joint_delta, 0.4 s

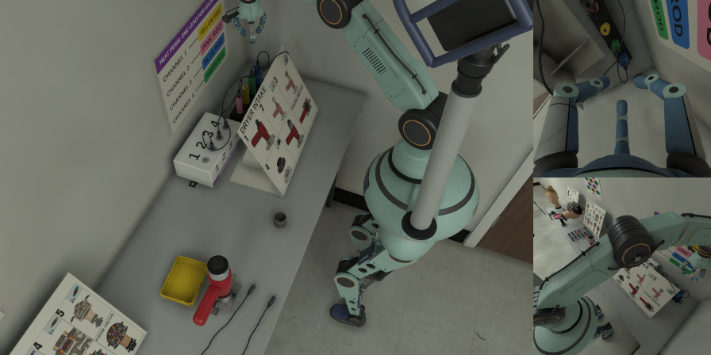R joints 20 46 53 -5 72 41, 615 -256 294, 2 -13 -99, 51 -85 12, 40, tips 0 -28 146, 25 14 147, -24 14 147. Torso joints 314. Base. Camera 54 937 1276, 23 -54 -81, -92 -39 0

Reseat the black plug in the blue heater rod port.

R499499500499500501499t500500500i500500500m500500500 B500476500
